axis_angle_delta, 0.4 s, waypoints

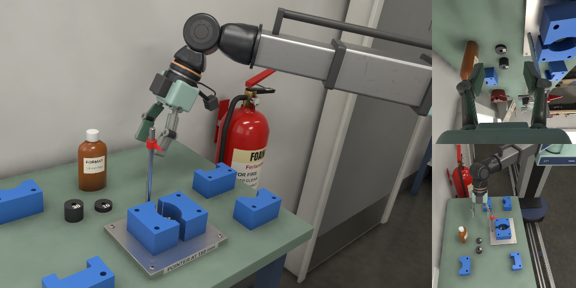R 617 -563 132, 43 -4 -90, 10 99 1, 60. Camera 1034 25 472, -65 -64 -42, -74 66 13

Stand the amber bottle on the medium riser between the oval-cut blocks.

position: 5.1 -9.2 3.4; rotation: -0.04 -0.03 -1.00 8.2
